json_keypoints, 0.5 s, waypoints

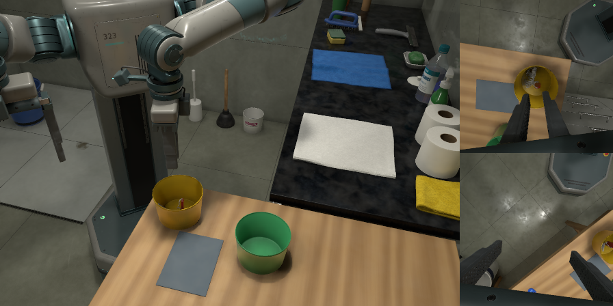R 570 -326 260, 0 0 -100, 0 100 0, 128. L 581 -40 182, 0 0 -100, -91 41 0, 24. Camera 1232 -225 742, -69 35 -63, 43 90 2
{"right": {"points": [570.0, -325.9, 379.7, 569.6, -399.7, 259.6, 569.8, -251.7, 259.8]}, "left": {"points": [580.9, -39.9, 301.8, 561.1, -31.0, 181.7, 601.2, -48.9, 181.8]}}

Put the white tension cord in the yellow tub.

{"right": {"points": [570.0, -325.5, 379.7, 569.7, -399.5, 259.7, 569.9, -251.5, 259.8]}, "left": {"points": [581.1, -40.4, 314.4, 561.2, -31.2, 194.4, 601.4, -49.2, 194.4]}}
